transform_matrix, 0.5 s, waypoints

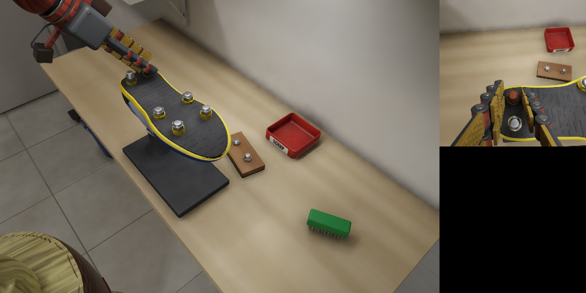R 462 147 244, 59 2 -81, 4 -100 0, 26. Camera 255 -395 632, 39 54 -75, 81 -59 -1
matrix: 0.810 0.037 0.585 0.462 0.031 -0.999 0.020 0.147 0.586 0.002 -0.810 0.244; gripper: 0.026

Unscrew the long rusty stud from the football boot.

matrix: 0.636 -0.617 0.464 0.465 -0.497 -0.787 -0.365 0.150 0.590 0.001 -0.807 0.244; gripper: 0.012
